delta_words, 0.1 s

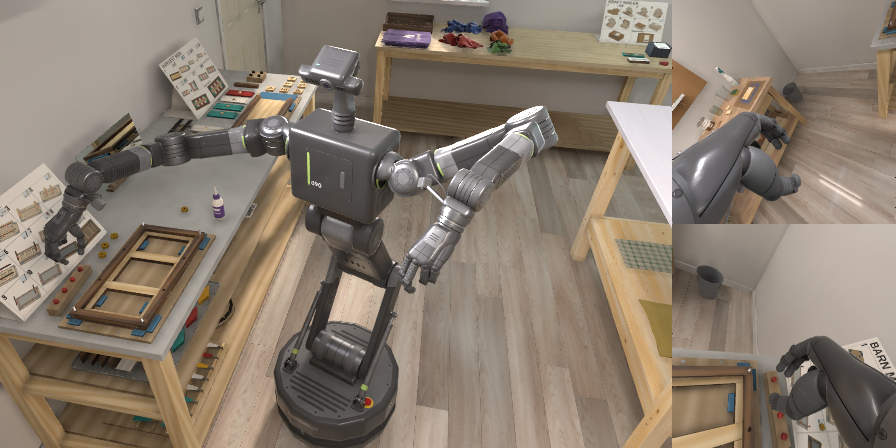R -713 918 1021, 1 100 0, -67 1 -74, 31, tips 15 24 125, 23 69 125, 6 70 125, -10 40 66, -21 39 60. L 189 757 775, 0 100 0, 75 0 66, 46, tips 15 -16 124, 24 -77 125, 6 -77 125, -10 -40 66, -22 -39 60. Base. Camera 1119, 1 62 79, 100 -1 0

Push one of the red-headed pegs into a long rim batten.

R left 26 down 4 away 23 cw 9 open 1t500500500i500500500r500500500l500500500 L right 0 open 1t500500500i500501500m500500500r500500500l500500499 B500500500
